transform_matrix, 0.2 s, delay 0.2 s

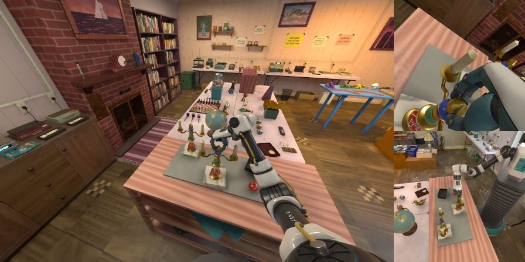R 518 -345 1061, 0 -1 -100, 74 68 0, 21, tips 16 26 125, 24 62 126, 6 62 125, -10 40 59, -21 40 54. Base. Camera 73 -39 1556, 75 -31 -58, -38 -93 0
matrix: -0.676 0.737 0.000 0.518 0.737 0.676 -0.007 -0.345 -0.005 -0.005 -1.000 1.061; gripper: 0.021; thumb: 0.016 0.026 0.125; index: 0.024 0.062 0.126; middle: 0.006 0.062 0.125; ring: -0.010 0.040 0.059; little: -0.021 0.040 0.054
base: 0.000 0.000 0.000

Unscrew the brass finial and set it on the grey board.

matrix: -0.958 0.286 0.000 0.520 0.286 0.958 0.004 -0.345 0.001 0.004 -1.000 1.061; gripper: 0.030; thumb: 0.016 0.020 0.125; index: 0.024 0.067 0.126; middle: 0.006 0.068 0.125; ring: -0.010 0.039 0.061; little: -0.021 0.040 0.055
